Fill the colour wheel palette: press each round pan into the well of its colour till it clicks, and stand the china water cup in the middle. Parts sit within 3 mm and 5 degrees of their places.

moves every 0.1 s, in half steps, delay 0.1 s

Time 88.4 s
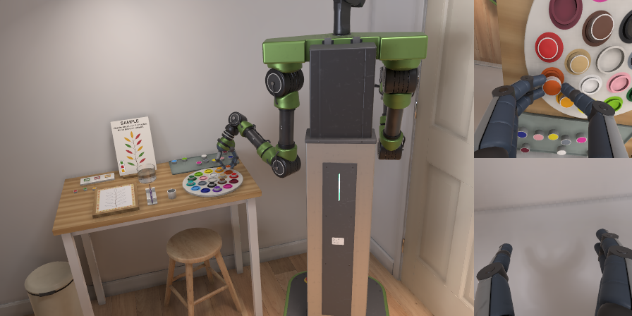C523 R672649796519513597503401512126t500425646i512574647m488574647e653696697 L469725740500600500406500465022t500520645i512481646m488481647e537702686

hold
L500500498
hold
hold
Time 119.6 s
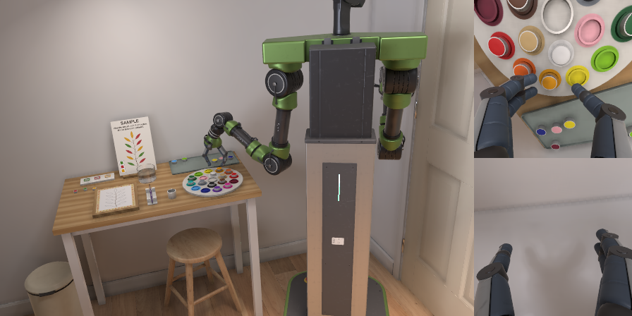C523 R672649796519513597503401512126t500425646i512574647m488574647e653696698 L454722754505600498405505531050t500535645i512467646m488468646e526701695

L480498627504540507500
L481500623504540507500
L482506611505536505500
L488516590505528503500
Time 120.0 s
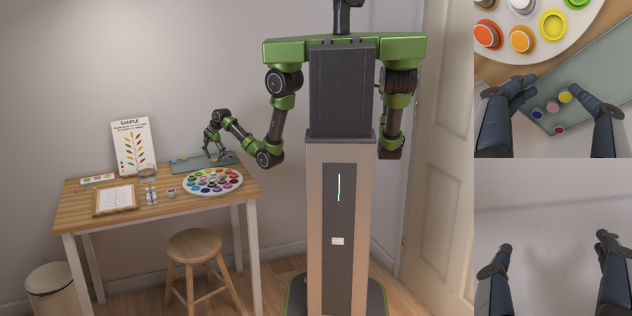C523 R672649796519513597503401512126t500425646i512574647m488574647e653696697 L450723773502600499413502550049t500534645i512467646m488468646e519698706

L491526560503520503500
L495530534
L498526514
L499516504
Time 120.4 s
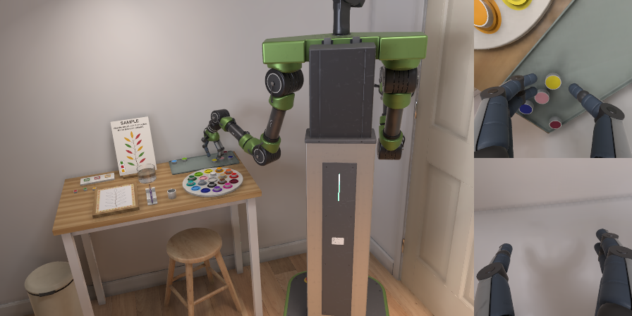C523 R672649796519513597503401512126t500425646i512574647m488574647e653696697 L449727781500600499418501557049t500534645i512467646m488468646e517697709

L500508498
hold
hold
hold
L502512499t500496500i500504500m500504500
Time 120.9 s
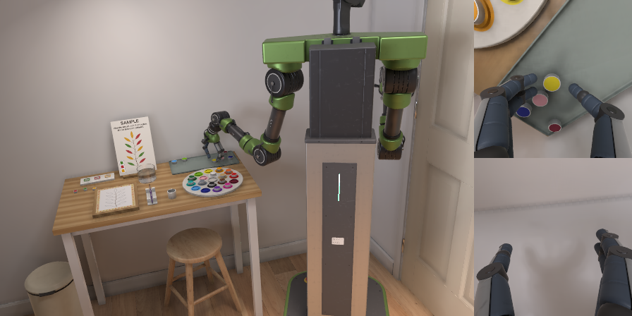C523 R672649796519513597503401512126t500425646i512574647m488574647e653696697 L449728781500600500418500557049t500534645i512467646m488468646e517697709

L502522499t500488500i500512500m500512500
L502524499t500488500i500512500
Lt500489500i500512500m500511500
Lt500497499i500502499m500503499
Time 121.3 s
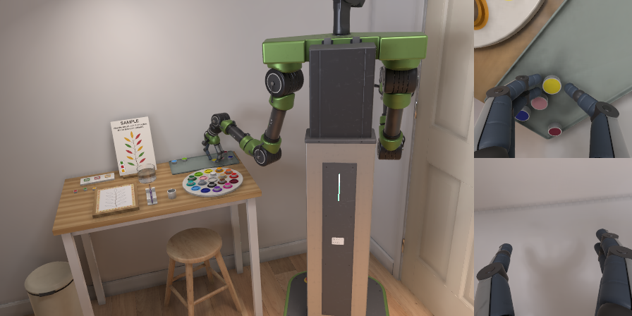C523 R672649796519513597503401512126t500425646i512574647m488574647e653696697 L449732781500600500418500557028t500523646i512478647m488478647e518697708

Lt500493497i500505498m500506498
Lt500488495i500508497m500509497
hold
Li500508498m500510497
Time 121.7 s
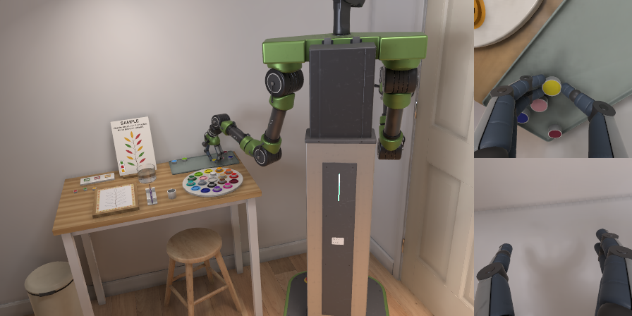C523 R672649796519513597503401512126t500425646i512574647m488574647e653696697 L449732781500600500418500557022t500519644i512481646m488480646e518697708

L501496496t500490497
L501486496
L501474496502498500500
L500456492502494500500
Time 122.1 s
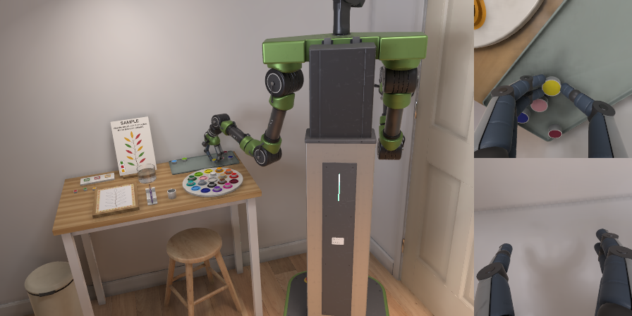C523 R672649796519513597503401512126t500425646i512574647m488574647e653696697 L449731781500600500418500557022t500519644i512481646m488480646e518697708

L497444479500490500500
L491450448500484500500
L486466416500480500500
L482484390500476500500
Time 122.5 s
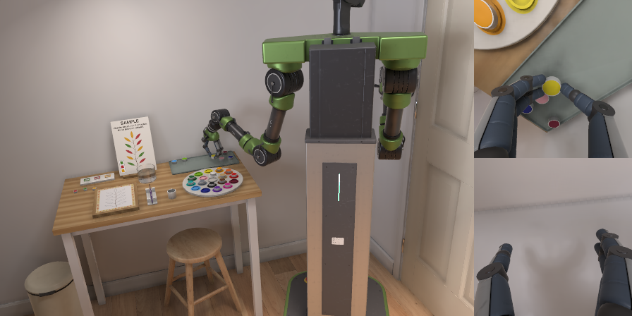C523 R672649796519513597503401512126t500425646i512574647m488574647e653696697 L448723777500600500414500552022t500519644i512481646m488480646e518698706

L481492380500476500500
L480498385498476500500
L483502397498480500500
L487508420498486500500
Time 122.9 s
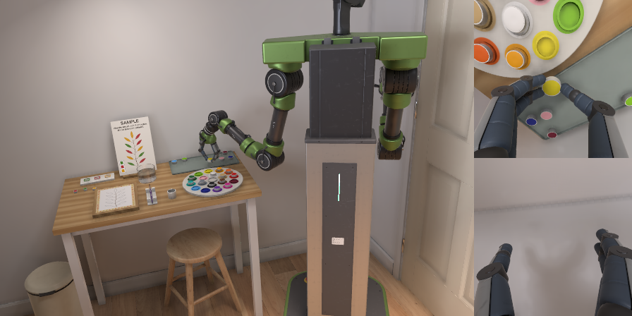C523 R672649796519512597503401512126t500425646i512574647m488574647e653696697 L445722757500600501408500539022t500519644i512481646m488480646e522700698

L492514442500490500500
L494516466
L498516483
L500510494
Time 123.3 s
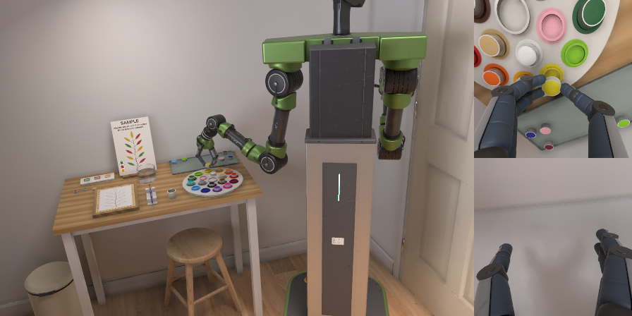C523 R672649796519513597503401512126t500425646i512574647m488574647e653696697 L443725748500600501406500534022t500519644i512481646m488480646e525701695

hold
hold
hold
L502508499t500493498i500506498m500508498
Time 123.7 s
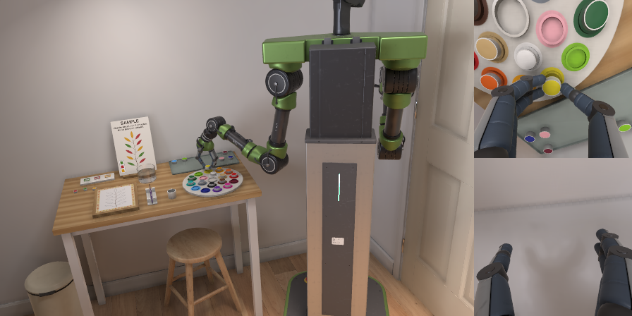C523 R672649796519513597503401512126t500425646i512574647m488574647e653696697 L443726748500600500406500534022t500519644i512481646m488480646e525701694

L502516499t500498499i500502499m500503499
L502522499t500501500i500499500m500499500
L500518498t500502500i500498500m500498500
L500506498t500502500i500497500m500497500
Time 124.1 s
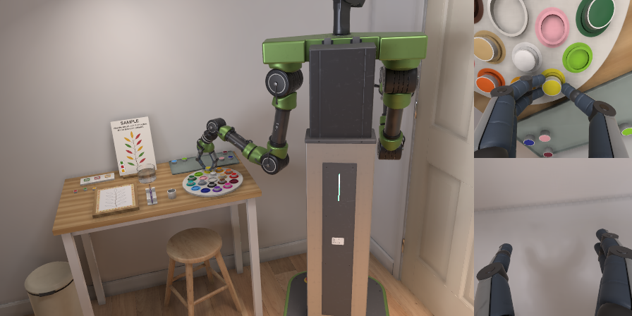C523 R672649796519513597503401512126t500425646i512574647m488574647e653696697 L443729748500600500406500534025t500521645i512480646m488479646e526701694

L500492498499500498500
L503478497497500495500
L507470496496500491500
L521474491495500488500t500501500i500499500
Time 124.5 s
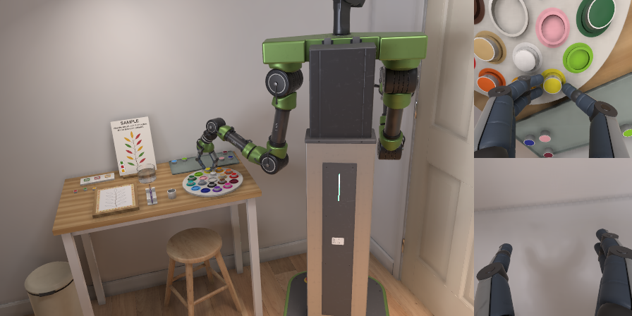C523 R672649796519513597503401512126t500425646i512574647m488574647e653696697 L444727748503600499406503534028t500523645i512477646m488477646e524701695

L533482486497500489500t500502500m500499500
L535496484t500502501i500499501
L530504487499500496500t500502501i500499501
L518512492
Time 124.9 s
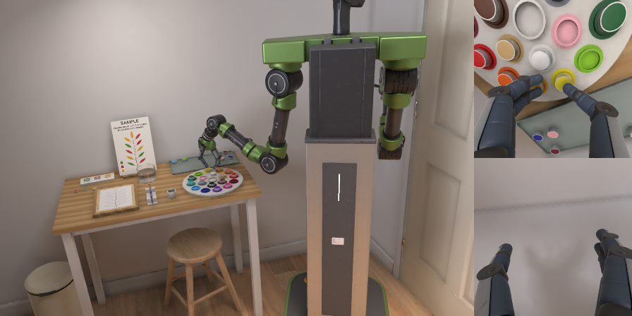C523 R672649796519513597503401512126t500425646i512574647m488574647e653696697 L449725746508600497406508534032t500525645i512476647m488476646e525701694

L509520496
L502530499
L502540499
L503542497t500502501
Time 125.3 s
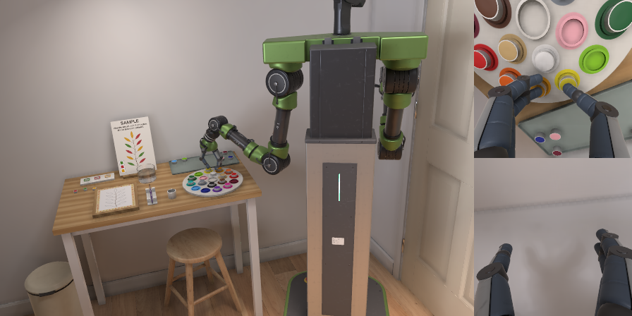C523 R672649796519512597503401512126t500425646i512574647m488574647e653696697 L449726746506600498406506534030t500523644i512476647m488476646e527701693

hold
Lt500504503
Lt500505504
Lt500506504
L507536496t500507505
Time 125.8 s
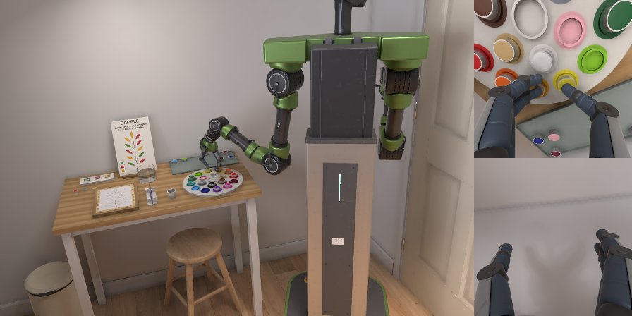C523 R673649796519512597503401512126t500425646i512574647m488574647e653696697 L449727746504600499406504534029t500522643i512476647m488476646e527701693

L507522496t500517504i500492500m500491501
L507500496t500519504m500492501
L509484504496502491500t500520503m500494500
L511474521498506493500t500519503
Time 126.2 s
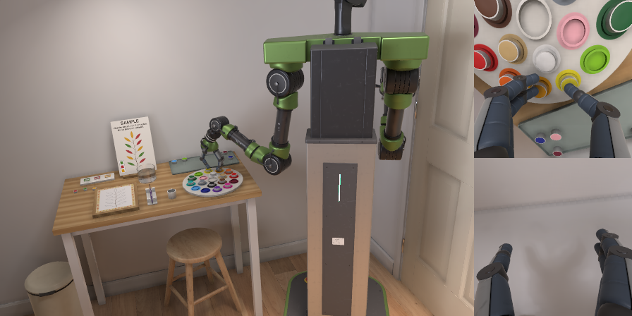C523 R673649796519513597503401512126t500425646i512574647m488574647e653696697 L450726746506600498406506534047t500532646i512469647m488469647e527701693

L519472546499510498500t500513501
L534478570501516502500t500497499
L549488591503522505500t500491498
L557494607503526505500t500491499
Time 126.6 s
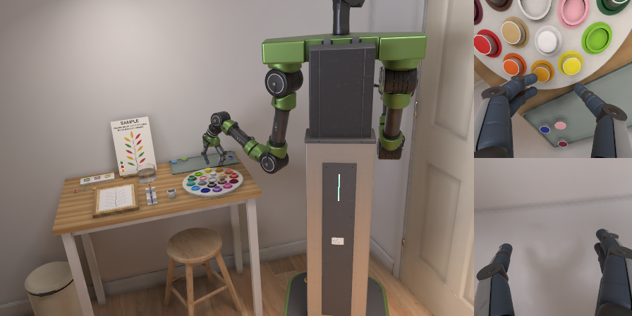C523 R672648796519512597503401512126t500425646i512574647m488574647e653696698 L455722756506600497409506541054t500539646i512468647m488468647e525701697

L560496614505528505500t500494499
L559498616505530505500
L556502611505528505500
L552506602505526505500
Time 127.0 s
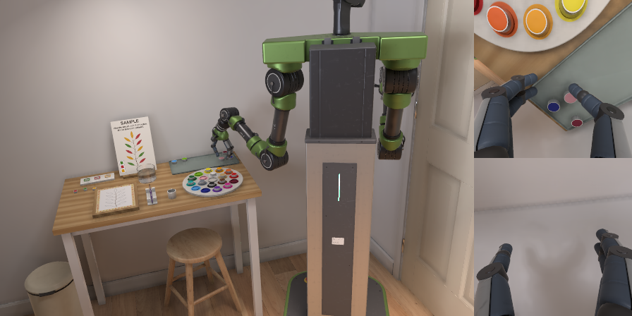C523 R672649796519513597503401512126t500425646i512574647m488574647e653696697 L464722776502600498417503556048t500533645i512468647m488468647e525700703

L543516581505520503500
L529526555504514501500
L517530531502508500500
L507526512
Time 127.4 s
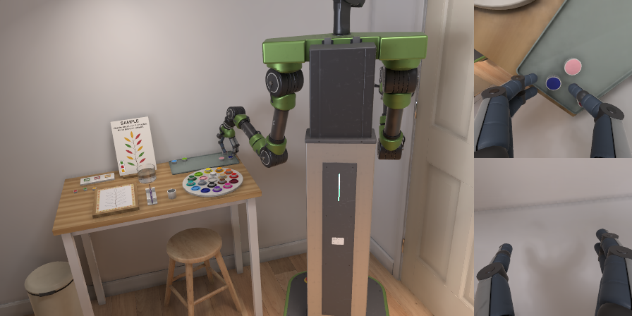C523 R672649796519513597503401512126t500425646i512574647m488574647e653696697 L470726787500600499423501564048t500533645i512468647m488468647e525699707

L503518503
hold
hold
hold
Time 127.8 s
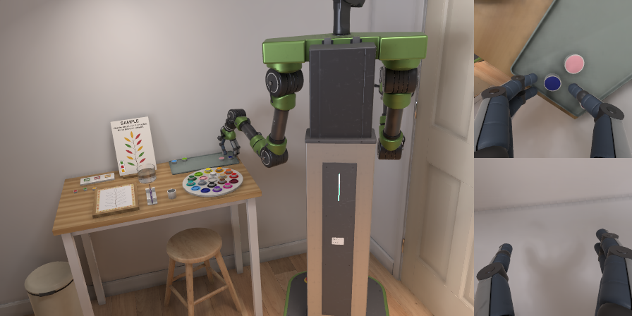C523 R672649796519513597503401512126t500425646i512574647m488574647e653696697 L470728788500600500423500564048t500533645i512468647m488468647e526699706

hold
L500512498t500492500i500509500m500508500
L500524500t500488500i500513500m500512500
L500524500t500488500i500513500m500512500
Lt500498499i500502499m500502499
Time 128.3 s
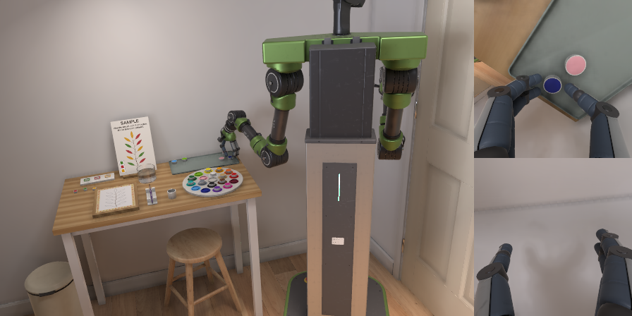C523 R672649796519513597503401512126t500425646i512574647m488574647e653696697 L470731788500600500423500564027t500523646i512479647m488478647e526699706

Lt500494498i500505498m500505499
Lt500489497i500509498m500508498
Lt500487496i500511497m500510497
hold
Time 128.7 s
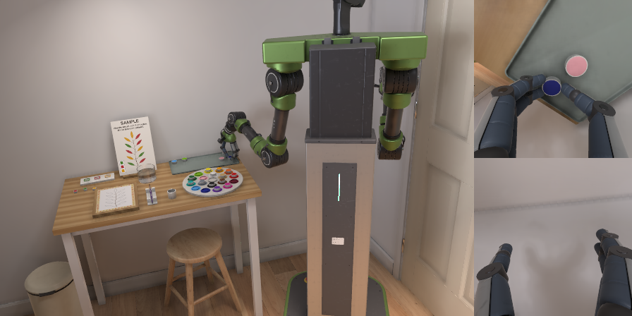C523 R672649796519513597503401512126t500425646i512574647m488574647e653696697 L470732788500600500423500564022t500519645i512481646m488480646e526699706

Lt500489496i500510497m500510497
L500496498
L500486498
L499472496
L496452484502494500500
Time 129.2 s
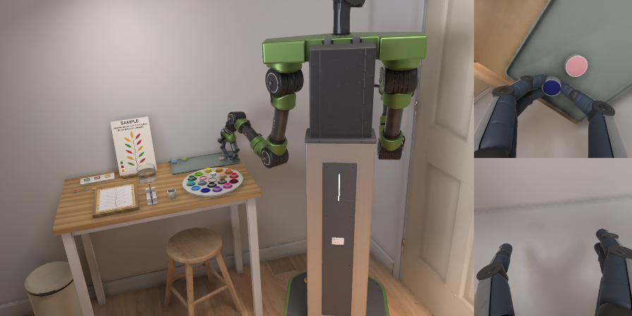C523 R672649796519513597503401512126t500425646i512574647m488574647e653696697 L470731788500600500423500564022t500519644i512481646m488480646e526699706

L492442467500488500500
L482450433500478500500
L473470402500472500500
L465488380500468500500
